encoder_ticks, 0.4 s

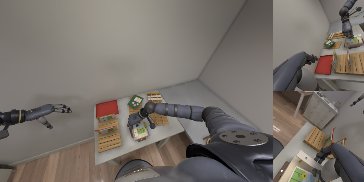R joints 33 46 -68 108 69 -50 -37, 376 -91 105, 0 0 -100, 8 100 0, 18, tips 15 29 124, 23 62 125, 7 62 126, -10 41 59, -22 41 54. L joints 43 75 -54 97 122 -53 -56, 484 314 281, 0 -24 -97, -51 84 -21, 96, tips 15 12 123, 21 -106 124, 4 -106 125, -13 -107 122, -28 -104 102. Torso joints 910. Base. Camera 125 -25 771, 64 -21 -74, -31 -95 0
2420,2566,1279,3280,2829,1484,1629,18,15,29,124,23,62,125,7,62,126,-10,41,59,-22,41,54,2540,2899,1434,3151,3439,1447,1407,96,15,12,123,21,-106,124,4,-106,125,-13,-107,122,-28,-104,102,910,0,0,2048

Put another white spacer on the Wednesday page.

2420,2527,1259,3220,2856,1486,1546,3,15,36,123,24,59,124,6,59,124,-10,41,60,-21,40,55,2540,2899,1434,3152,3440,1447,1407,96,15,12,123,21,-106,124,4,-106,125,-13,-107,122,-28,-104,102,910,0,0,2048
